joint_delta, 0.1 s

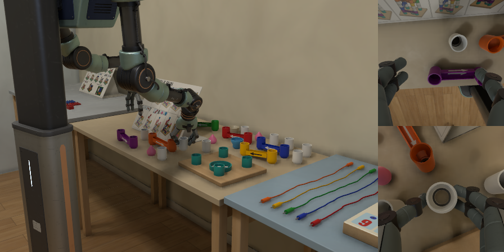R joints 0 -3 73 26 -56 24, 463 -120 68, 30 41 -86, 81 -59 0, 32, tips 0 -25 145, 12 25 146, -12 24 146. L joints 20 -1 68 -1 -88 70, 524 232 147, 0 0 -100, -35 -94 0, 102, tips 0 61 146, 12 -58 147, -12 -58 147. Torso joints 886. Base. Camera -765 -1117 566, 76 60 -26, 62 -79 -1

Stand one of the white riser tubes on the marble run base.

R499563537559460503486t500511497i500492498m500491498 L461491525491514273485t500494500i500511500m500511500
